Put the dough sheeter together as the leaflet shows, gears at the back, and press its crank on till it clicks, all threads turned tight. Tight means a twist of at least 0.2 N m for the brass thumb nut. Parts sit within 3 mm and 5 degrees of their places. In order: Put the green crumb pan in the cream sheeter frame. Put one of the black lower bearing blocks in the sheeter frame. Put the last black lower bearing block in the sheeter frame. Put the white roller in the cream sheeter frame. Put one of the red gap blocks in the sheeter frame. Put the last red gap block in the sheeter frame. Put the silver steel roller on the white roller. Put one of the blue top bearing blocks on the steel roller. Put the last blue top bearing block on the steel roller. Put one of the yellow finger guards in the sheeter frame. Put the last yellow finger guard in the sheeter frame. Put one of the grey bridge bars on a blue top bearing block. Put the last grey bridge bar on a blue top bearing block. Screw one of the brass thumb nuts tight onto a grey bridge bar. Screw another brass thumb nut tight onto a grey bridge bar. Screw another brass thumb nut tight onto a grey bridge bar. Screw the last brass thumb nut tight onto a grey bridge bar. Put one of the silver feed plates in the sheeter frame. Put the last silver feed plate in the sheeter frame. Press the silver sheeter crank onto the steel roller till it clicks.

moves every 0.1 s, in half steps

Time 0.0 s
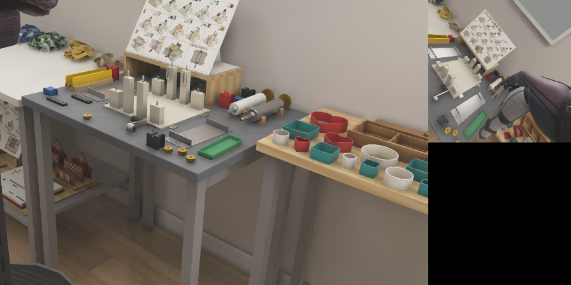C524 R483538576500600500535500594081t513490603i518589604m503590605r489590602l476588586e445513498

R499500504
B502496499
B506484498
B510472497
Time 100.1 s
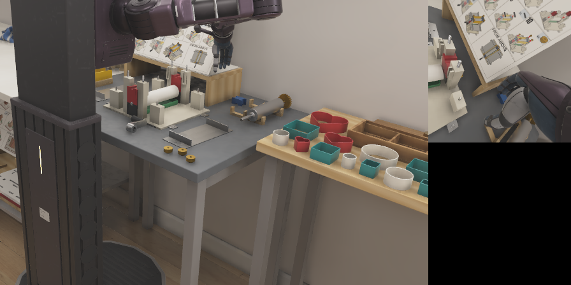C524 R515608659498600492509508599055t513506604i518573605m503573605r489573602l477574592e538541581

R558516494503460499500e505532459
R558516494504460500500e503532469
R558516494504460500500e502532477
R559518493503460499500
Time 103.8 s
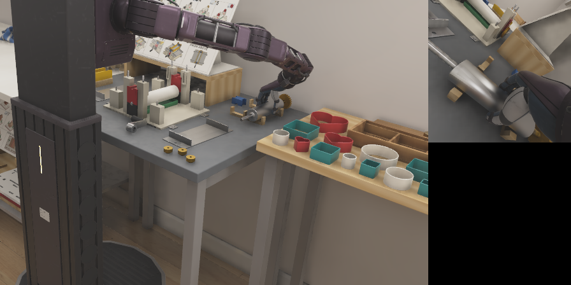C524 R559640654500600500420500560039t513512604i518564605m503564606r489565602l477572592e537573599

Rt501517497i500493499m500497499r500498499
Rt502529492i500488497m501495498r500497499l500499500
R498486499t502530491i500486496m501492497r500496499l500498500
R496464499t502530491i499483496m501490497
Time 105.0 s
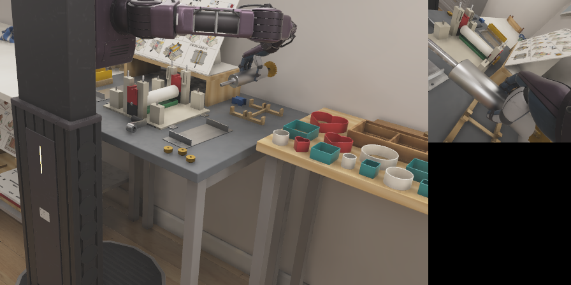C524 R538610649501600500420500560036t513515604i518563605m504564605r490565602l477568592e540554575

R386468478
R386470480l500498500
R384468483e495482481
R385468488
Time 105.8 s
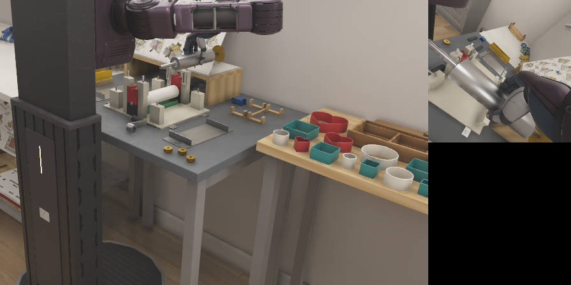C524 R492598645501600500420501560036t514515604i518563605m504563606r490564602l477565592e539547573

R391474533e497458591
R391492537r500495499l500498500e488458609
R408524533e482480607
R432562525e487514589
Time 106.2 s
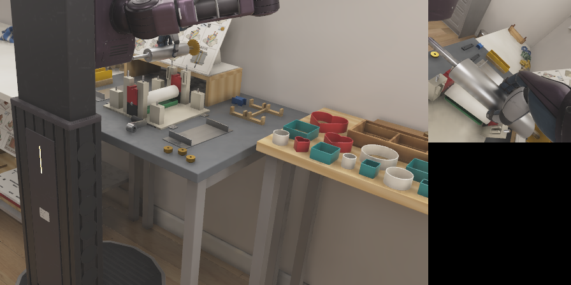C524 R471598652501600500420501560036t514515604i518563605m503563606r489564602l477564592e537540595

R461578513e494540560
R481566504e498544533
R494540500e499530515
R496516500e500514504
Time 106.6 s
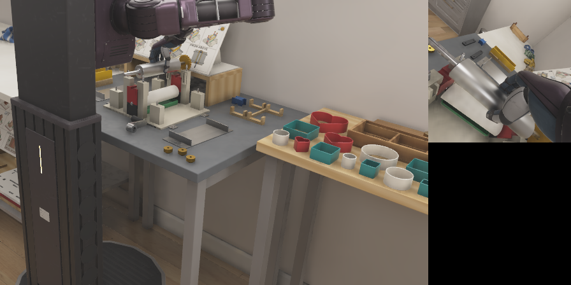C524 R466612653500600500420500560036t514515604i518563605m503563606r489564602l477563592e536548603

Re500502500
Rt499530491m500491497r501495499
hold
R498496499500498500500
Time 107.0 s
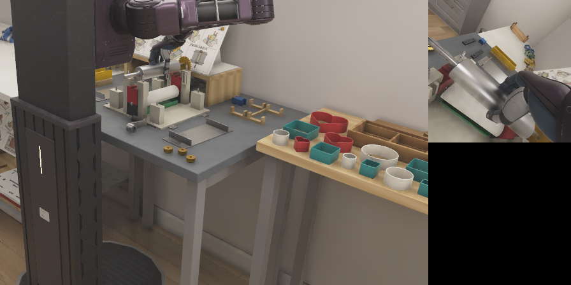C524 R466613653500600500420500560036t513515605i518563605m503563606r490564602l477564592e536548604

R498508499501496498500
R497520501501494498500
R497528501501494498500
R498528499
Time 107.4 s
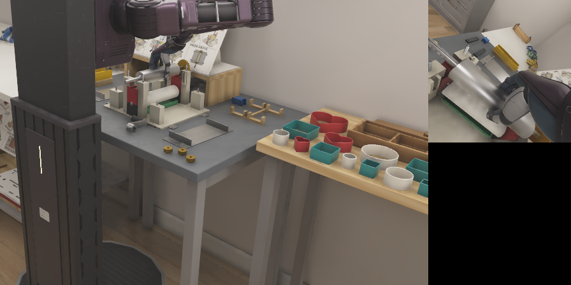C524 R466617654500600500418500557036t513515605i518563605m503563606r490564602l477564592e536551605

R496516499
R496502499
hold
hold
hold
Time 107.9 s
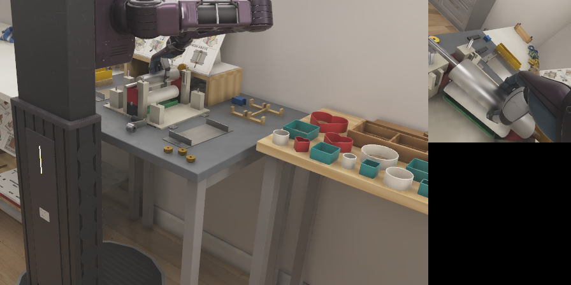C524 R466620653501600500418500557036t513515605i518563605m503563606r490564602l477564592e536553605

hold
R497498501500502500500
R497502501
R496504499
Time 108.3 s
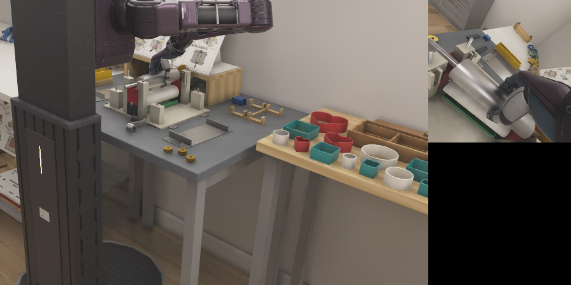C524 R466621654500600500419500558036t513515605i518563605m503563606r490564602l477564592e536554605

R496504499
R496504499
R498504499t499530490l501499500
hold
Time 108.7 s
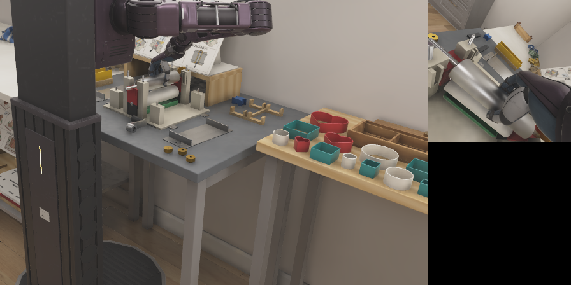C524 R466623653500600500418500558036t513515604i518563605m503563605r490564602l477564592e536556605

hold
R496502500t499523494i500488497m500493498r500497499
Rt499508499i500496500m500497500r500499500l500499500
R498500499t500499500i500501500m500501500r500501500l500501500
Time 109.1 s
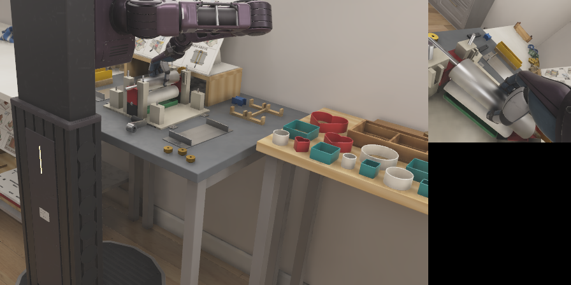C524 R466623654501600501419500558037t513514604i518563605m503563606r490564602l478564592e536556606

Rt500497500i500504500m500504500r500504500l500503500
Rt500495500i500505500m500505500r500505500l500504500
Rt500490500i500511500m500511500r500510500l500509500
Rt500492500i500507500m500507500r500507500
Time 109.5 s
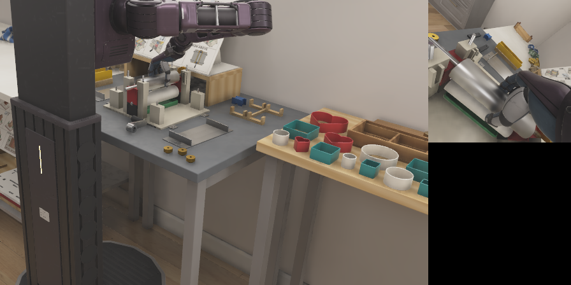C524 R466623653501600500418500558052t513507605i518572606m503571606r490572602l477571592e536556605

Rt500496500r500504500
hold
hold
R497480501t500506500i500495500m501495500r500495500l499496500
R497456501500502500500
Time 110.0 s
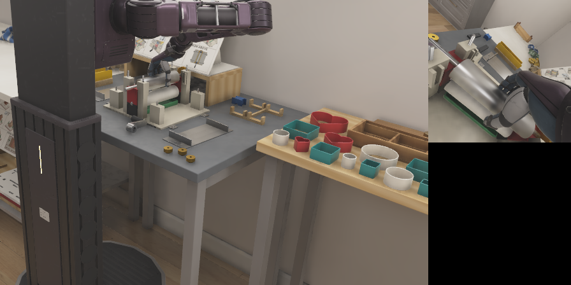C524 R466621653500600500418500558054t513506605i518573605m503573606r490573602l477573592e536555605

R502434501500504500500i500495500m500495500r500495500e502446484
R509422499499510502500t500504500m500499500l500499500e503440469
R522430498500522504500t500513499i500493500m500496499e506454451
R535448498500532506500t500504500i500497500m500498500
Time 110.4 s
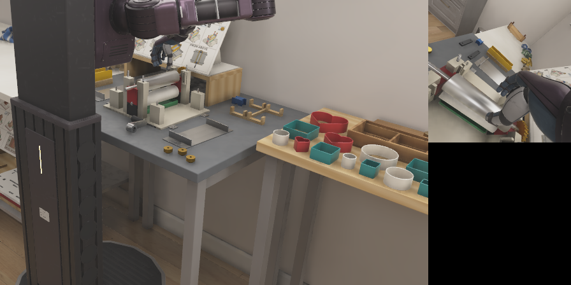C524 R469607653499600501424499565042t513513605i518567605m503568605r490568602l477569592e537544599

R543470499499536508500t499498500i500501500m500499500
R545486500499538508500i500503500m500501500
R544498502497538507500
R542504501497538507500
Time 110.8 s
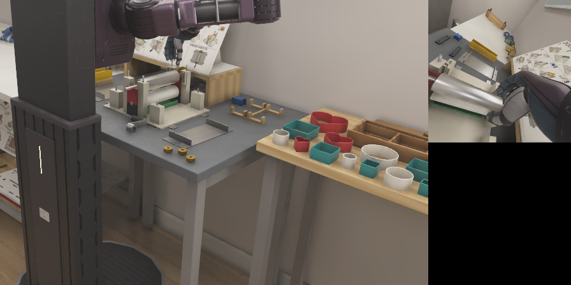C524 R478603653493600501444495583042t512512605i518567605m503567605r490568602l477569592e539545587

R543508499499538508500
R545510500499540508500
R545510500499540508500
R545510500499538508500
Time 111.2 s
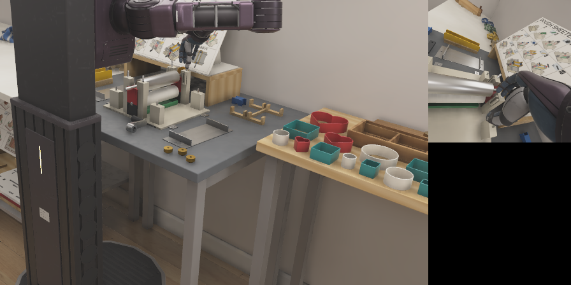C524 R488605653487599503470493595043t512511605i518567605m503567605r490568602l477569592e540550577

R546512503500538506500
R546512503498538506500
R545512505497540507500
R545510505499538508500
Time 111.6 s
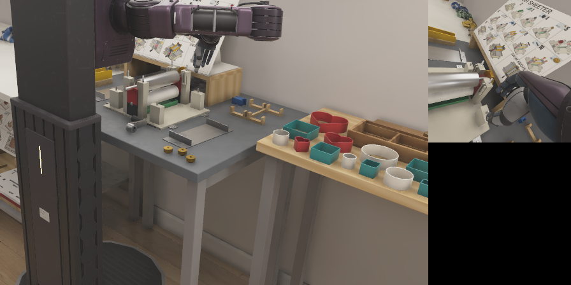C524 R497607654482598506498494600043t512511605i518567605m503567605r490568602l477569592e539553571

R548512508499538508500
R548514508499538508500e498502489
R550514511499540508500e498502495
R551514513500540506500e500510496
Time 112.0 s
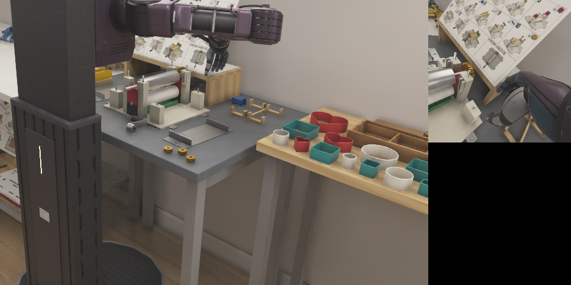C524 R508610656478597511527495596043t512511605i518567605m503567605r490568602l477569592e539554568

R553516518498538506500e502516505
R556518526499538508500e501506515
R561524541499536508500e507508533
R566528557500534506500e508510550
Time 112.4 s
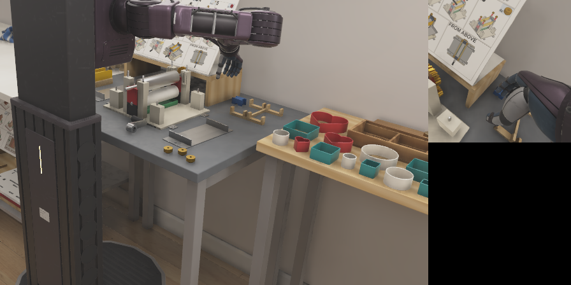C524 R520614661476596516552499586043t512511605i518567605m503567605r490568602l477569592e539557572

R560532577499522504500
R552536588500510500500
R543546589
R534556578
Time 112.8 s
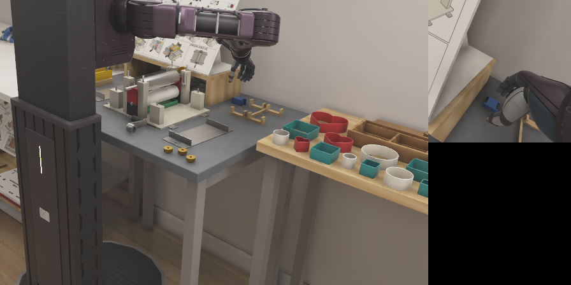C524 R532622678476595518561501579043t512511605i518567605m503567605r490568602l477569592e540560588

R520556548
R507548520
R500526504
R497508501
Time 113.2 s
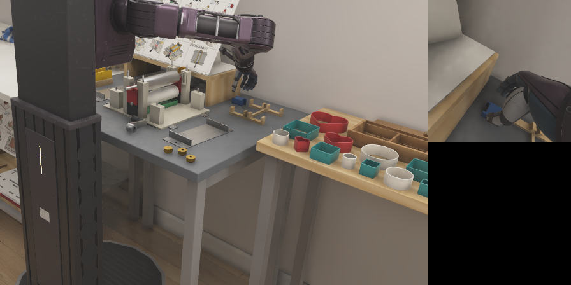C524 R535632685476595518561500580043t512511605i518567605m503567605r490568602l477569592e539565596

hold
hold
hold
R498520499
